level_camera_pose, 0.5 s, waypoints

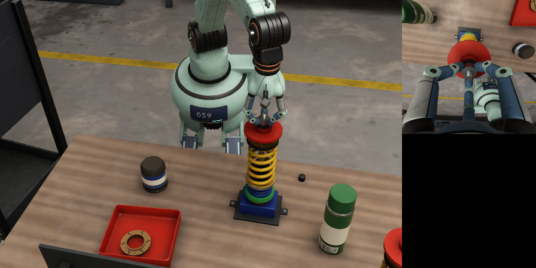R 132 737 914, 0 100 1, -79 -1 62, 24, tips 0 -20 146, 17 10 146, -18 10 146. Base. Camera 1097, -3 65 76, 100 4 0
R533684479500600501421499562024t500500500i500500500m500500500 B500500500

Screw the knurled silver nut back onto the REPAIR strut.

R533684479500600501444499583041t500491500i508505500m492505500
